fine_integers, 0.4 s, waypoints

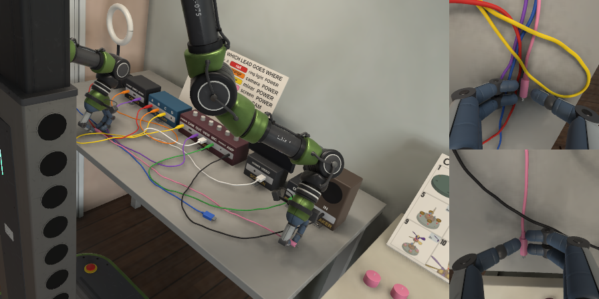R 308 -527 20, 0 0 -100, 99 14 0, 6, tips 0 -13 128, 12 10 130, -12 11 130. L 222 228 3, 0 0 -100, -99 -11 0, 17, tips 0 18 129, 12 -16 131, -12 -16 131. Base. Camera -494 -842 742, 70 51 -50, 66 -73 18
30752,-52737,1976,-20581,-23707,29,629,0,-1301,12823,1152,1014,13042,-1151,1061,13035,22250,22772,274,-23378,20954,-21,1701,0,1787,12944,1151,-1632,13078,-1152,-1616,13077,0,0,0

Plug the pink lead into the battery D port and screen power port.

30744,-52741,1978,-20581,-23706,22,0,0,-1067,12705,1151,648,12829,-1152,845,12909,22383,21166,260,-23373,20985,4,1695,0,1717,12974,1152,-1609,13056,-1151,-1575,13064,1,-13,-2
